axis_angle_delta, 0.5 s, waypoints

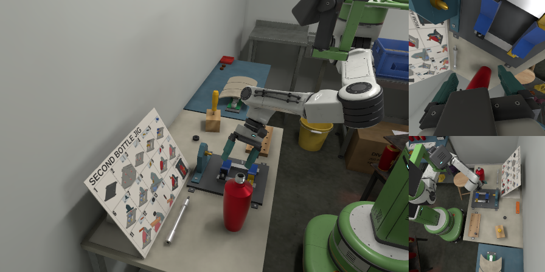R 625 291 147, 24 49 -84, -77 -43 -47, 94. Base. Camera 530 1092 797, 22 -79 -57, -96 -29 4

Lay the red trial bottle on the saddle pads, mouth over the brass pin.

position: -3.5 3.3 -0.4; rotation: 0.69 0.53 -0.49 34.0
base: 0.0 0.0 0.0
